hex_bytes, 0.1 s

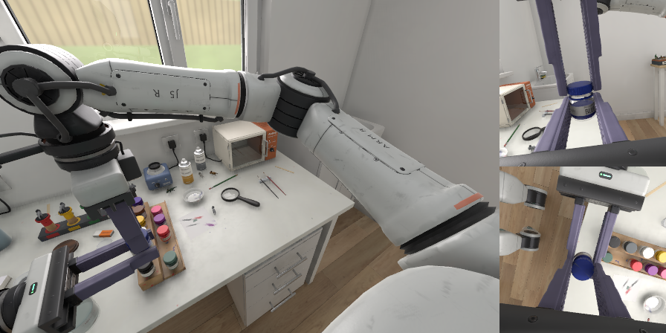R -206 291 207, 0 100 0, -64 0 77, 35. L -197 328 213, 82 0 57, 57 0 -82, 36. Base. Head -35 34. Camera 580, 0 56 83, 100 0 0

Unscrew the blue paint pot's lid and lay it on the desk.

7FB8028027F8803560CE5800800800800800800FFA800800800800800
